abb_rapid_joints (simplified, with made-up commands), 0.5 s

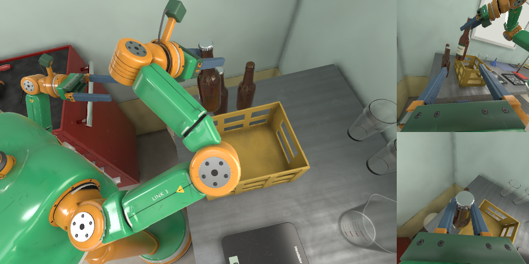R joints 106 40 -70 114 -120 103 72, 475 -157 1254, 79 -12 -60, -16 -99 -1, 30. L joints -7 15 30 139 -81 81 -20, 323 85 1159, 48 -88 -7, -82 -47 33, 80. Torso joints 891. Camera 164 -367 1623, 32 32 -89, 55 -83 -10
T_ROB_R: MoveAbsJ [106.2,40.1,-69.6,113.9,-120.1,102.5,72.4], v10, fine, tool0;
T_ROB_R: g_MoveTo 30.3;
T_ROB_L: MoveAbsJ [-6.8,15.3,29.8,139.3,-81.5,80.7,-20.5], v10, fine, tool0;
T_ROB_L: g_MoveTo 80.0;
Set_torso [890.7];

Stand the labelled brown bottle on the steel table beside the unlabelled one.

T_ROB_R: MoveAbsJ [94.2,28.8,-80.1,114.9,-135.0,93.7,82.3], v300, fine, tool0;
T_ROB_R: g_MoveTo 0.1;
T_ROB_L: MoveAbsJ [-7.0,15.2,29.9,139.3,-81.3,80.8,-20.6], v10, fine, tool0;
